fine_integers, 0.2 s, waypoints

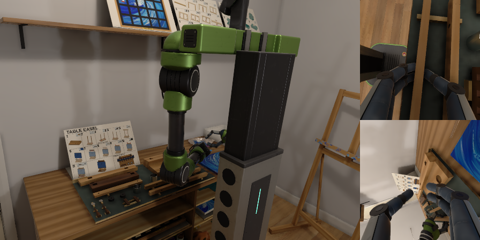R 419 -307 192, 70 60 -39, -35 -20 -92, 26, tips 0 -22 145, 12 21 146, -12 21 146. L 315 6 35, 0 41 -91, 100 0 0, 10, tips 0 13 144, 12 -14 146, -12 -14 147. Base. Camera -619 762 773, 75 -59 -29, -61 -79 6
41914,-30715,19168,-17936,9081,-5114,2598,0,-2213,14538,1152,2096,14623,-1151,2095,14623,31505,604,3489,-19858,-19902,-4234,958,0,1293,14431,1152,-1386,14647,-1152,-1366,14669,0,0,0

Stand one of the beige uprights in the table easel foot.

41916,-30764,19146,-17980,8991,-5105,2650,0,-2220,14501,1152,2131,14633,-1152,2131,14633,31508,591,3516,-19862,-19901,-4235,0,0,-1098,13109,1151,615,13764,-1152,762,13665,17,4,8
